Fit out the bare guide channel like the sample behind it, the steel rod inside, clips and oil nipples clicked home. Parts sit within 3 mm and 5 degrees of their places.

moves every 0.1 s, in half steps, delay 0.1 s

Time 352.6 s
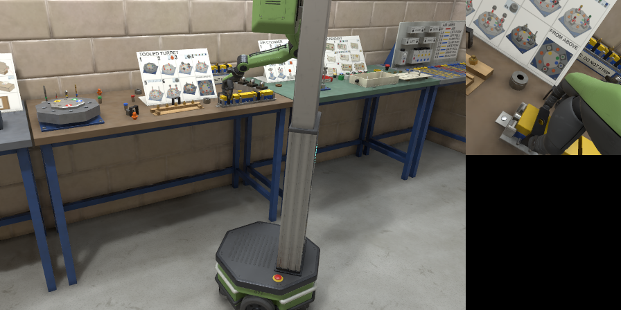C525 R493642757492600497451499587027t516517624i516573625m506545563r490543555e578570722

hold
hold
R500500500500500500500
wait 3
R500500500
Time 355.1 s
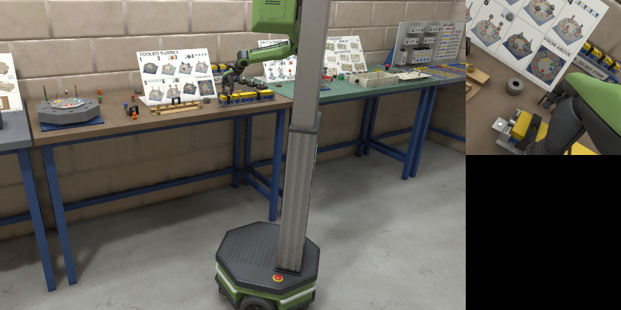C525 R494635757492600499452497588042t515508624i515586625m506543574r490540566e580566726

hold
hold
B501500503
B503500510
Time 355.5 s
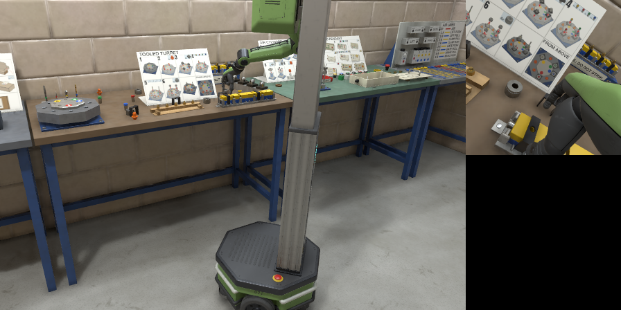C525 R493634757492600499452497587042t515507624i515586625m506543574r490540566e581566727

B506500521
B509500531
B512500540
B514501547
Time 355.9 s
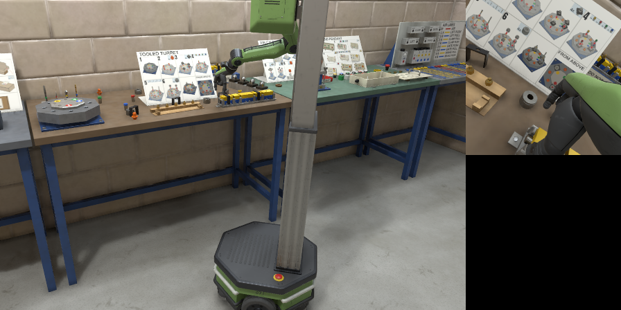C525 R481634753492600498445497583042t515507624i515586625m506543574r490540566e572566729

R497500497 B516501556
B518501562
B520501567
R497500500 B521501572
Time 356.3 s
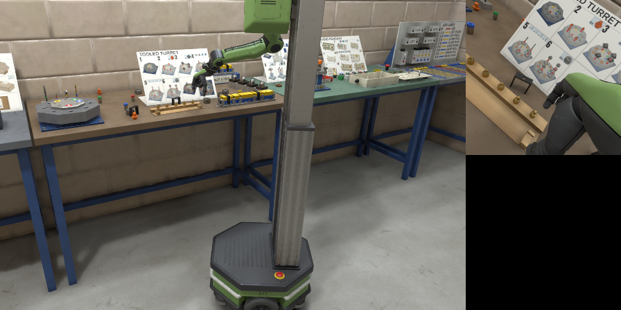C525 R452634739492600497430497571042t515507624i515586625m506543574r490540566e548566733

B521501573
R499500498 B521501574
B521501573
B520501571
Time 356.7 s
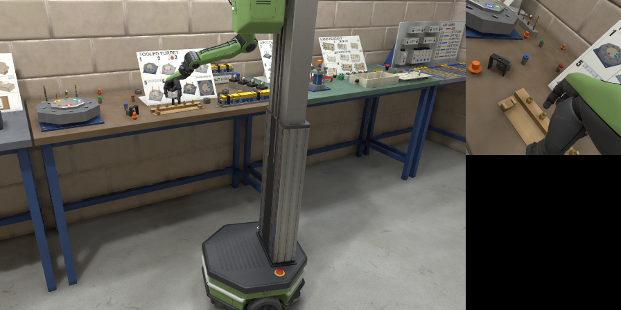C525 R421634716493600495415497553042t515507624i515586625m506543574r490540566e516566732

B518501567
B517501561
B515501554
B512501546
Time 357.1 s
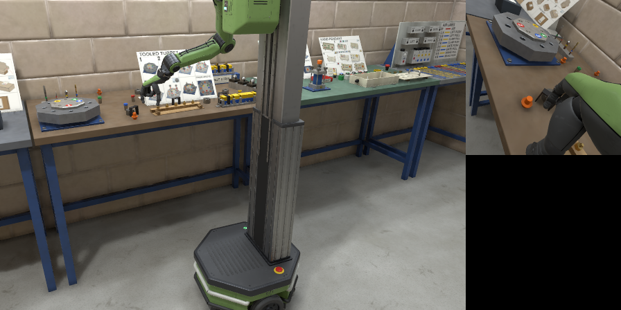C525 R399634690495600494406497535042t515507624i515586625m506543574r490540566e488566724

R502498502 B509501537
B507500528
B504500517
R502500504
